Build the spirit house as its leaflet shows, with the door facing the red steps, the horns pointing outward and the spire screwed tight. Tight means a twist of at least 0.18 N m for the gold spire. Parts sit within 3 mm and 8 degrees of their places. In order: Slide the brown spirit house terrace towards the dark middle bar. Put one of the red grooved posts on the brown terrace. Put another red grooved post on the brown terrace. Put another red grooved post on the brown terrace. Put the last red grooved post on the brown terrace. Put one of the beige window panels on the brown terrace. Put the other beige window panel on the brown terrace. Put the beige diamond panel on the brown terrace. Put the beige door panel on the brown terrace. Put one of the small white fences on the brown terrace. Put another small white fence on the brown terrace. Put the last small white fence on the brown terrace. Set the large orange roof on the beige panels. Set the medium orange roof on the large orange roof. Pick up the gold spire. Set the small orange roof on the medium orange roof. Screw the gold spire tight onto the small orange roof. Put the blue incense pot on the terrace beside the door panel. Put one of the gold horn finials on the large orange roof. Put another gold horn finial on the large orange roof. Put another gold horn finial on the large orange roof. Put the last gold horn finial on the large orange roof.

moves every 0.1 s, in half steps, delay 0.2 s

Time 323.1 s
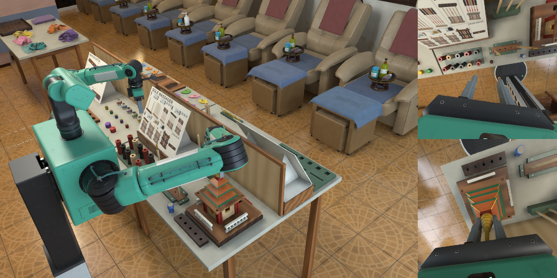C534 R492769567500600500474500597025e502675482 L401725646500600500528500404046e313692669

R499500494502604501500
R498500496500604500500
R498498496500602500500
R498498496500584500500
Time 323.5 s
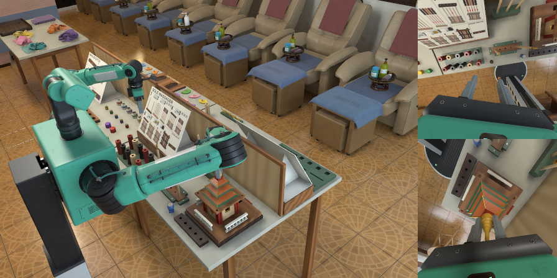C534 R492769566500600500540500592025e501671483 L401725646500600500528500404046e313692669

R499498497500560500500
R499498497500534500500
hold
R499498497500502500500
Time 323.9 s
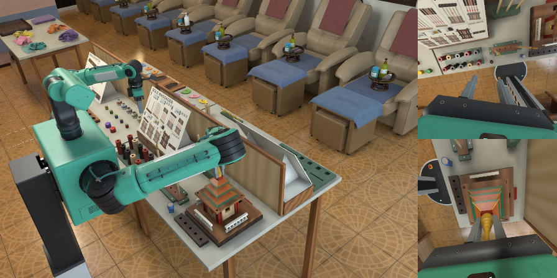C534 R492769566500600500583500556025e501670484 L401725646500600500528500404046e313692669

hold
hold
R499498497500500500513
hold
